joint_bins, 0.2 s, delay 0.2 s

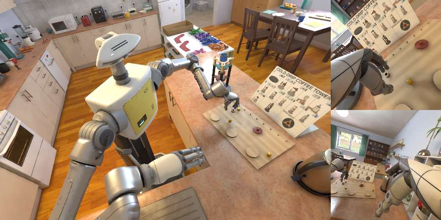R joints 11 70 10 138 -88 46 -157, 411 -168 416, 18 61 -77, 74 43 52, 104, tips 9 -10 133, 25 112 135, 7 113 135, -11 113 131. L joints 10 72 -37 129 22 -87 100, 497 450 112, 0 0 -100, -71 -70 0, 47, tips 13 -19 134, 25 -82 136, 7 -82 136, -11 -44 72. Torso joints 883. Base. Camera 529 -396 927, -40 58 -71, 88 45 -13

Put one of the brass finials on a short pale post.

129 128 128 128 128 128 128 255 128 128 128 128 128 128 128 128 128 128 128 128 132 121 119 121 122 130 130 115 128 128 128 128 128 128 128 128 128 128 128 128 127 128 128 128
